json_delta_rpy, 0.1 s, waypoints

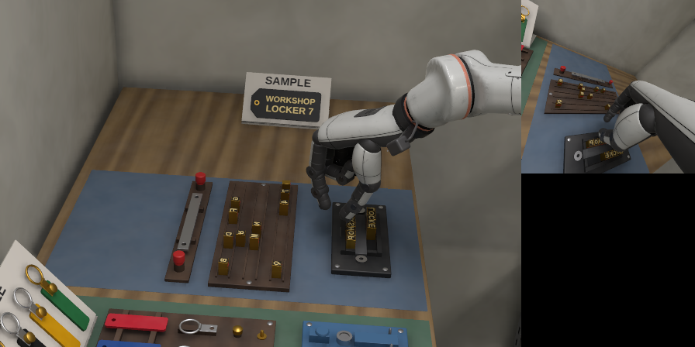R 507 -133 76, 10 -1 -99, 96 -25 10, 6, tips 21 47 176, 22 86 178, 9 62 101, -14 56 91, -31 56 81. Base. Camera 169 947 799, 34 -79 -51, -91 -41 3

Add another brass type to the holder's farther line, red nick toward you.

{"arm": {"position": {"x": 13.9, "y": 9.2, "z": -0.3}, "rotation": {"roll": -0.4, "pitch": 0.1, "yaw": -6.5}, "thumb": {"thumb_x": -0.2, "thumb_y": -0.1, "thumb_z": 0.0}, "index": {"index_x": -0.2, "index_y": -0.3, "index_z": -0.1}, "middle": {"middle_x": -0.1, "middle_y": 0.0, "middle_z": 2.4}, "ring": {"ring_x": 0.2, "ring_y": -0.4, "ring_z": 1.2}, "little": {"little_x": 0.1, "little_y": 0.0, "little_z": 1.2}}}
